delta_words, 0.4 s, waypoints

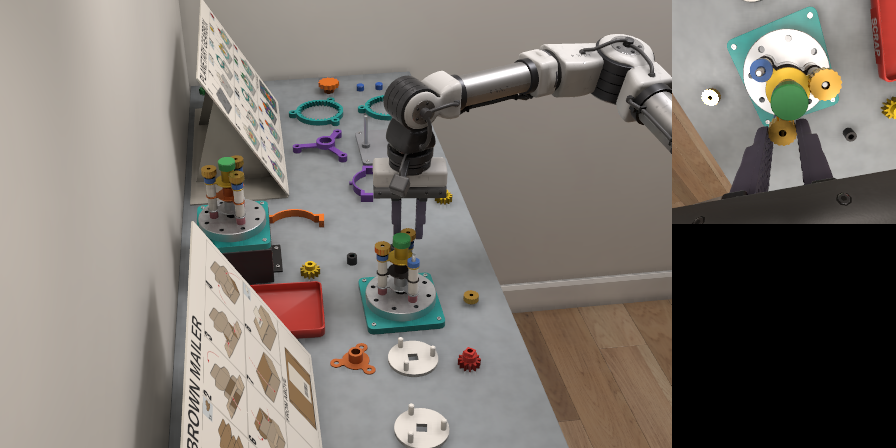R 94 814 1210, -1 100 0, -100 -1 2, 23. Base. Camera 1740, -1 55 83, 100 3 0

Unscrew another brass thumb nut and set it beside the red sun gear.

R left 1 near 1 ccw 18 open 15 B500500500
